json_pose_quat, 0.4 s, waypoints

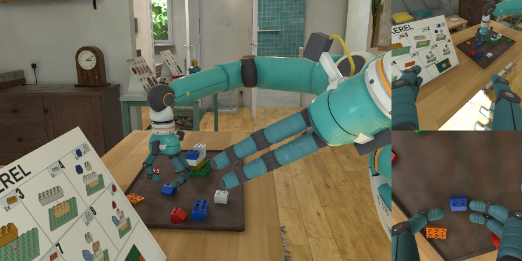R 498 -416 31, -1 -1 -100, -75 66 0, 42, tips 0 -30 129, 12 29 130, -12 29 130. L 426 86 281, 42 -70 -58, -86 -51 -2, 126, tips 0 75 145, 12 -74 147, -12 -74 147. Base. Camera 590 458 423, -19 -94 -27, -98 20 -3
{"right": {"position": [0.498, -0.416, 0.031], "rotation": [0.007, 0.410, -0.912, 0.001], "gripper": 0.042, "thumb": [0.000, -0.030, 0.129], "index": [0.012, 0.029, 0.130], "middle": [-0.012, 0.029, 0.130]}, "left": {"position": [0.426, 0.086, 0.281], "rotation": [0.222, 0.768, -0.445, 0.403], "gripper": 0.126, "thumb": [0.000, 0.075, 0.145], "index": [0.012, -0.074, 0.147], "middle": [-0.012, -0.074, 0.147]}, "base": [0.000, 0.000, 0.000]}

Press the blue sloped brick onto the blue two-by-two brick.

{"right": {"position": [0.493, -0.416, 0.014], "rotation": [0.003, 0.414, -0.910, -0.001], "index": [0.012, 0.029, 0.131], "middle": [-0.012, 0.029, 0.131]}}
